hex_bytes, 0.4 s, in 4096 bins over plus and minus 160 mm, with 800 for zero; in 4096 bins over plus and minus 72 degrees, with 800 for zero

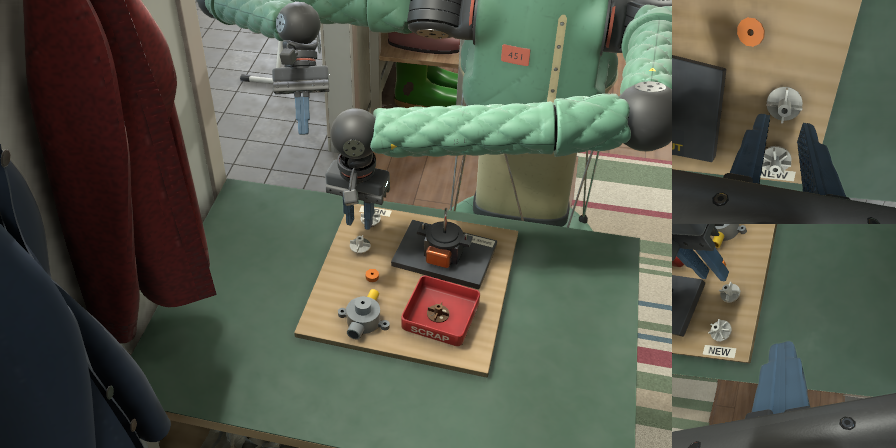R -114 1050 1380, 1 75 -67, -100 0 -2, 0. L -8 1136 1198, 0 100 0, -93 0 37, 26. Base. Camera 2052, -3 69 72, 100 5 0

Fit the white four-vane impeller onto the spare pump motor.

8027FC7FE800800800FFE7F28008D1800800800C26800800800
